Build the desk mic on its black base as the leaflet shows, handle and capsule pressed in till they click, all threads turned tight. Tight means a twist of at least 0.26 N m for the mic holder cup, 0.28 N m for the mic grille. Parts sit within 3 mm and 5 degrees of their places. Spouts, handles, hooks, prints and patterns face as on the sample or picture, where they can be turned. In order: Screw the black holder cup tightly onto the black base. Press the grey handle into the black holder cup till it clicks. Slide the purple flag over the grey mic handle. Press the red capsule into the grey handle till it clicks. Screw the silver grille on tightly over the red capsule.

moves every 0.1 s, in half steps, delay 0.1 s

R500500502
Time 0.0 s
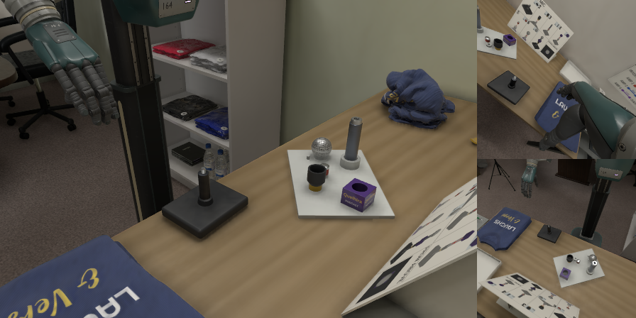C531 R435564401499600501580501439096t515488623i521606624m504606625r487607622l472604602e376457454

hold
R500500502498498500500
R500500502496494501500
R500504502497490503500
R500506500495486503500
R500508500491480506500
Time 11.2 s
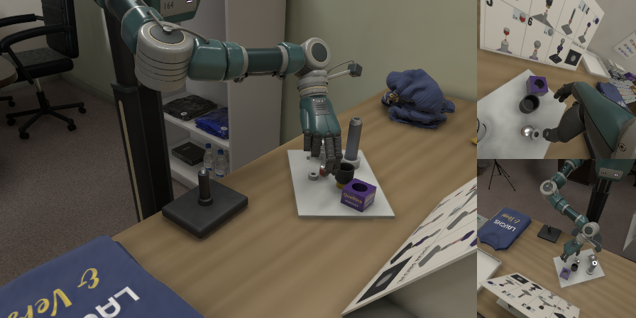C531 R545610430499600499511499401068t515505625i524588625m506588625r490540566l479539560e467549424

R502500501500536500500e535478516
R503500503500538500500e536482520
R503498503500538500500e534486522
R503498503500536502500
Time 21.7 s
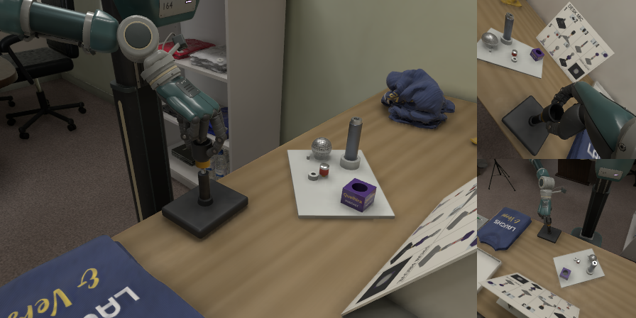C531 R481592412498600500590502457034t515520624i524569625m506569625r490542556l478542551e380519417

hold
hold
hold
R499502502
R499504502
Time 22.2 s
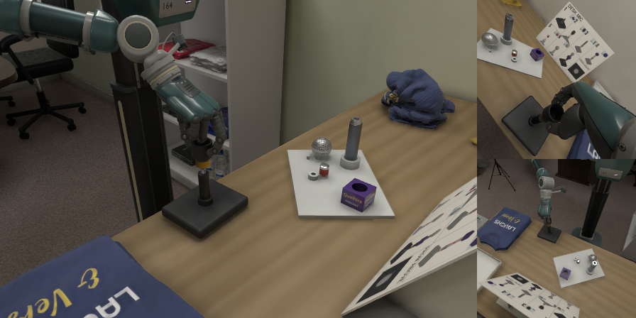C531 R481591412498600500590502457034t515520624i524569625m506569625r490542556l478542551e380519417

R499508504
R499508504
R499510504502498500500
R499508504
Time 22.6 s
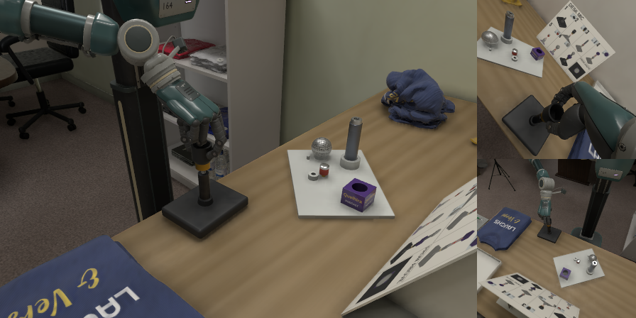C531 R481593412498600500591502458034t515520624i524569625m506569625r490542556l478542551e380519417

R501508504500500500500
R501508504
R500510502
R499508502
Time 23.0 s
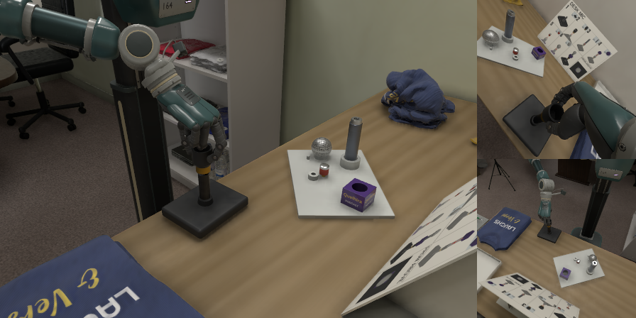C531 R481595412498600501591502458034t515520624i524569625m506568625r490542556l478542551e381519416

R499498502
hold
hold
hold
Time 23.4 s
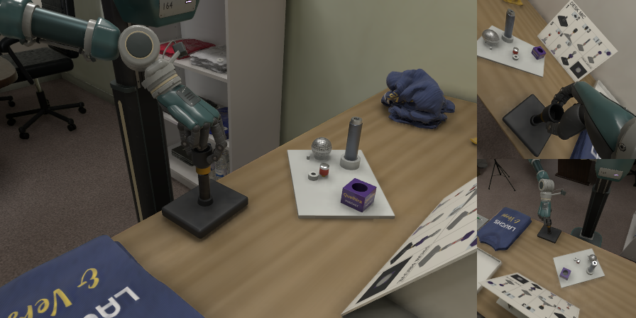C531 R481595412498600501591502458034t515520624i524569625m506568625r490542556l478542551e381519416

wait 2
R499500502500516500500t501516497m500494498r499501500
R499502504500534500500
R499502504498558500500
R499502502499578502500
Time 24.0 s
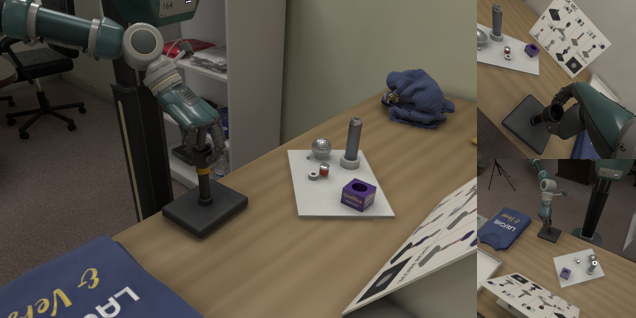C531 R481595412499600501583501444034t515520624i524569625m506569625r490543556l478542551e382519416

R499502502499600502500t501514497
R499502502499616502500e611508458
R499502502499624502500
R499502502499624502500
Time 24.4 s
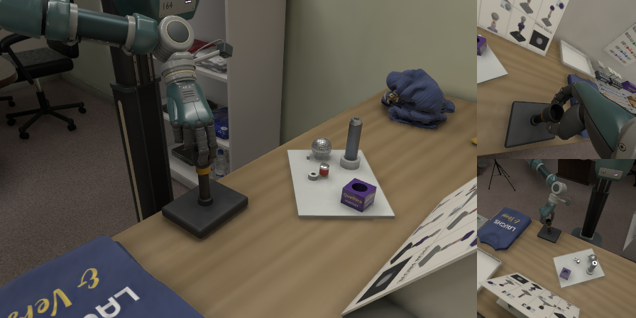C531 R481595412500600500525500403034t514520624i524569625m506569625r489543556l478542551e397521409

R497502503499624502500e616518485
R497502505499624502500t503515498i499494499m500494499e603508493
R497504505501624504500e594480497
R497504505501624504500e584456500
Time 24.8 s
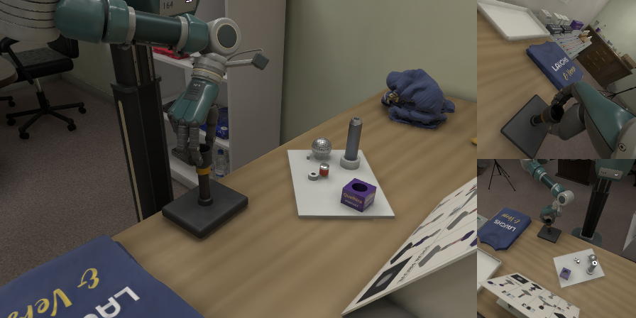C531 R480595412500600498442498419034t514519624i524568625m506569625r489543556l478542551e421523405

R499502504500626502500
R499502504500626500500
R499504504500626500500t504514497i499493498m500493498
R499504504500624500500e498488499
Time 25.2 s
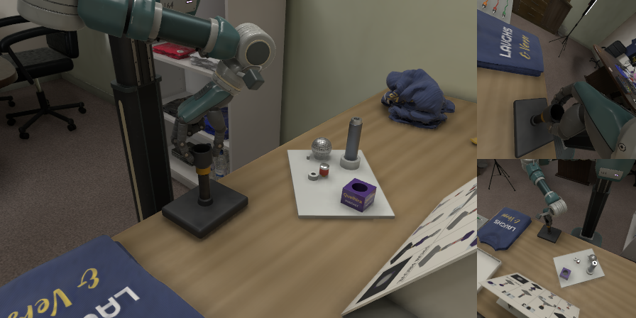C531 R480594413499600498400498492034t514520624i524568625m506569626r489543556l478542551e432519405

R501504504502624500500
R500502502501626498500
R500504502501626498500
R500504502500626500500
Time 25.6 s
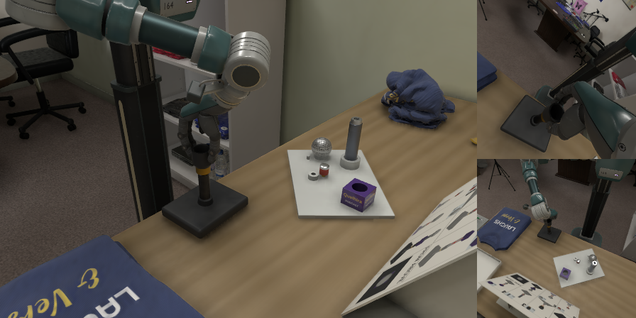C531 R480595413498600499430500572034t515520624i524569625m506569625r489543556l478542551e428519405

R500502502500626500500
R500502500500624498500
R500502500500624498500
R500502500500622498500t504514498
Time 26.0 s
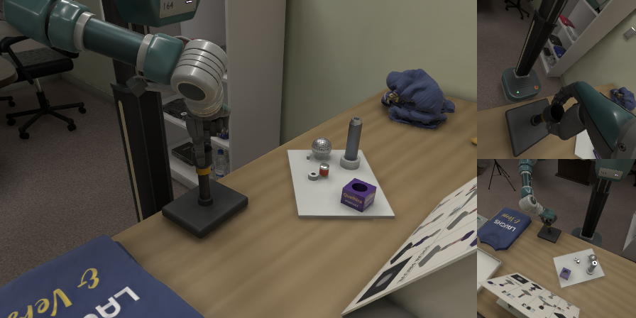C531 R480595414497600499510501600034t515520624i524569625m506569625r489543556l478542551e411521406

R500502500500602498500
R498502500500576498500
R498502500500544498500
hold
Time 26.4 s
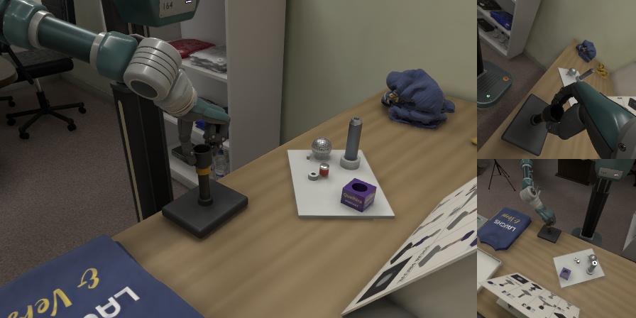C531 R480596414498600500568502573034t515520624i524569625m506569625r489543556l478542551e394521410

hold
R499502502
R499498502
hold
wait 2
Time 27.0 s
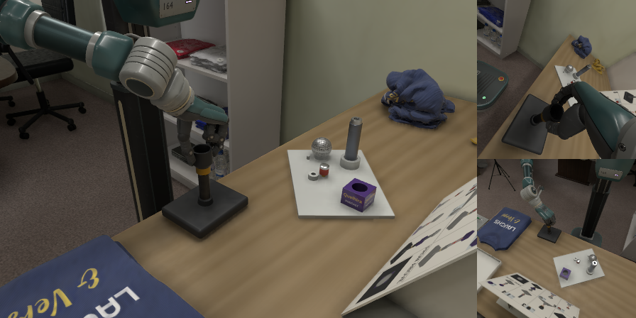C531 R480595413498600500570501571034t516520624i524569625m506569626r489543556l478542551e392521411

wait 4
Rt503513498
R499500502500498500500t501506499i499496499m500496499
R499502502500492500500t500499500i500501500m500500501
R499502502500482500500m500501500
R499502502500468500500t500498500i500502500m500502500
R499502502500442500500t500498500i500502500m500503500
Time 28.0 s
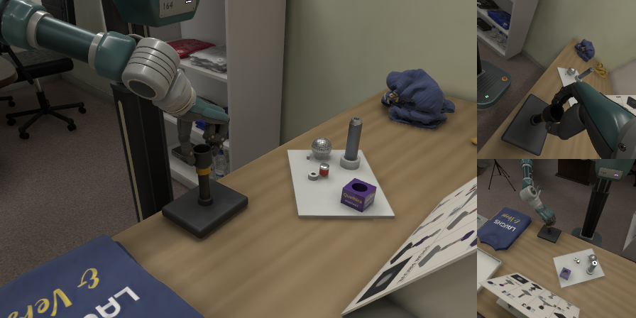C531 R480596413498600500564501577037t516519624i524571625m506571626r489543556l478542551e393521410

R499500502500416500500t500497500i500503500m500503500
R500496502500394500500t500496500i500506500m500508499r500500503l500499501
R501496504500384500500t500498500m500508499r500498506l501498505e600504481
R501496504500380500500m500504500r500499504l500499504
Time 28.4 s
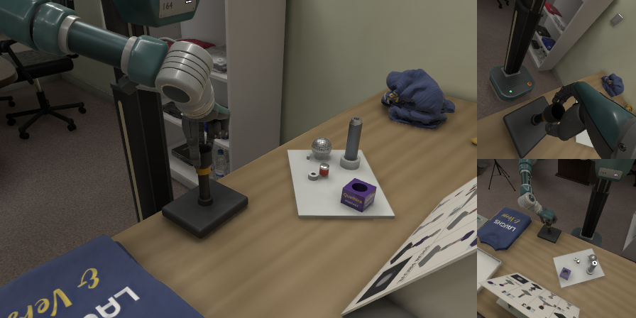C531 R480595413498600500507500600046t515516624i524576625m506577625r489543558l478541551e406522407

R499496502498378500500i500501500r501497504l500499503
R499496502498378500500m500498500r500499504l501498503e578490497
R499498502500378500500r500498503l501498503
R500498502500378500500r500500502
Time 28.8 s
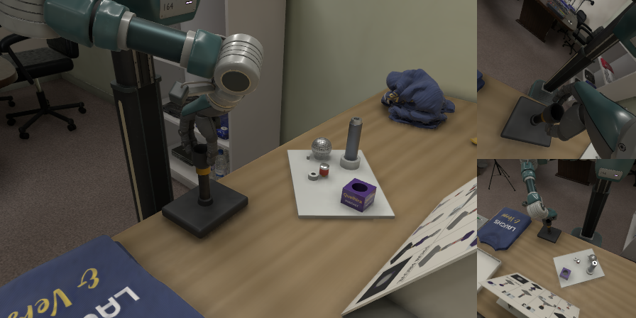C531 R480595413499600499429500570048t515515624i524578625m506579625r490540563l479539556e424522405

R500498502498378500500r500500502e546474503
R500498502498378500500l500501501e530460503
R500498502498378500500
R499500502500378500500l500501501
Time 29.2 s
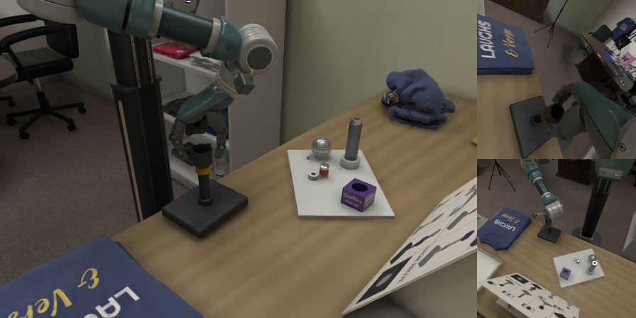C531 R480594413499600499400499491048t515515624i524578625m506578625r490540566l479538558e433517405

R499498502500378500500e475480498
R500498502500378500500
R502498501500378500500
R500500502500380500500
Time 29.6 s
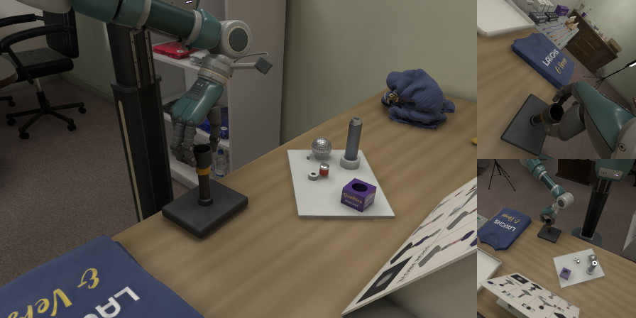C531 R480594412499600499443498418048t515515624i524578625m506578625r490540566l478539559e429512405

R501500504500380500500e390510505
R501498504500378498500e360526517
R501498504500380498500
R499498502500386498500
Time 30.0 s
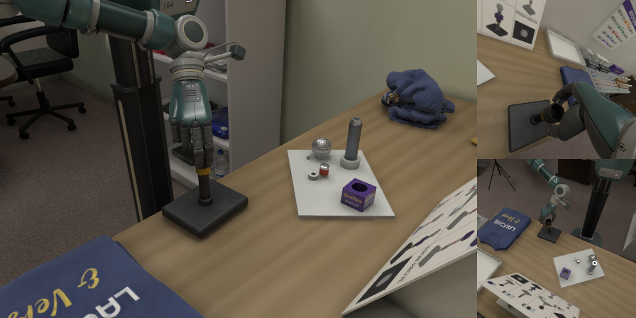C531 R481595412498600499525500403048t515515624i524578625m506578625r490540566l478539559e408514406

R500498502500394498500
R502498501500408498500
R502498501499424496500
R502498500499450496500
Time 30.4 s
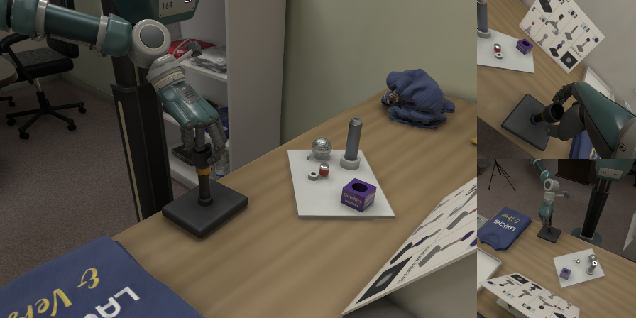C531 R481595413498600499583501444048t515515624i524578625m506578625r490540566l478539559e386517414

R500498498500478498500
R500498500502494500500
hold
hold
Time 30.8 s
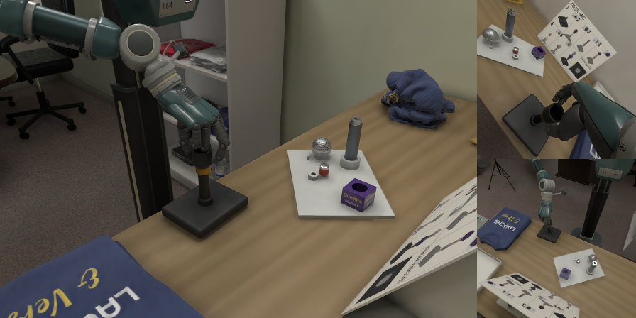C531 R481595412498600499591501458048t515515624i524578625m506578625r490540566l478539559e381518416

Rt500501500
R499500504500502500500t500505500i500495500m500495500
R499500504500504500500
R499500504500508500500t500505500i500495500m500495500
R500498502498510500500t499504500i500495500m500495500e500506500
